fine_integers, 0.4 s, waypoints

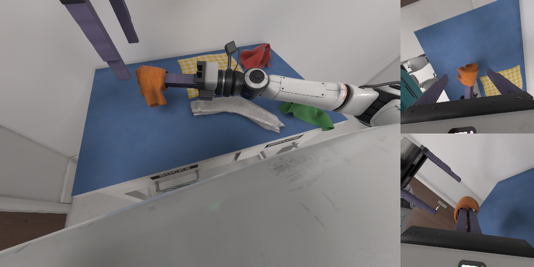R 476 -9 901, 41 91 -2, 49 -24 -84, 4. L 472 29 979, 5 -5 -100, 97 -22 6, 120. Base. Head -19 58. Camera 135 -22 1137, 50 -17 -85, -32 -95 0
47611,-872,90094,-16382,-1296,-7770,427,47224,2913,97919,24051,19123,187,12022,0,0,0,-3272,10136

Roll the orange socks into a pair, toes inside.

47590,-893,90105,-16373,-1284,-7754,451,47549,2273,97469,26033,17340,-39,12322,-13,2,1,-3272,10136
